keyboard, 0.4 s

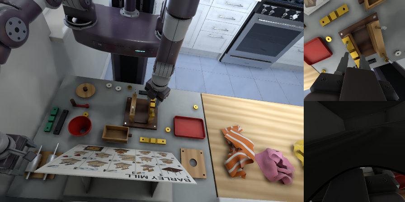R -367 639 130, -1 100 0, 5 0 100, 86. L 97 590 390, 0 100 0, -78 0 63, 36. Base. Camera 716, 12 83 55, 99 -15 0

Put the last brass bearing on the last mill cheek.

L> d17 r1 s4 e32
